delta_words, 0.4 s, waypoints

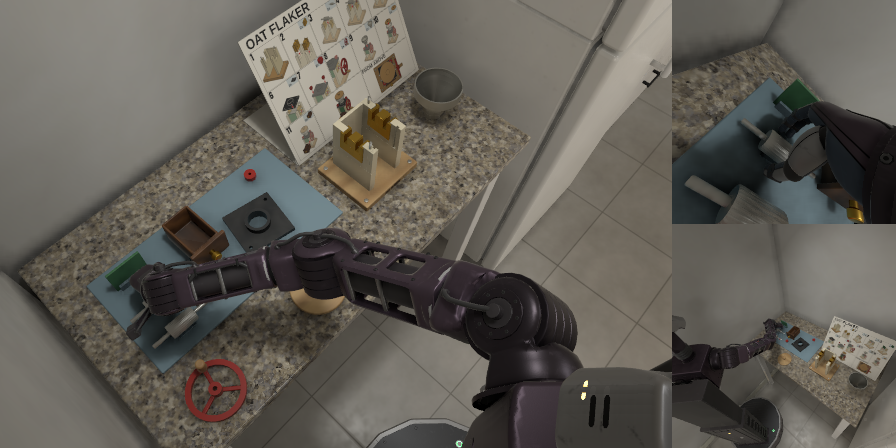R -343 972 392, 0 100 0, -72 0 69, 48, tips 13 9 104, 20 69 105, 5 69 105, -8 34 55, -18 33 50. Base. Camera 1001, 0 87 50, 100 0 0

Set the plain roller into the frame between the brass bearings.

R down 2 tipaway 0 close 9t500505500i500495500m500495500r500500500l500500500 B500500500
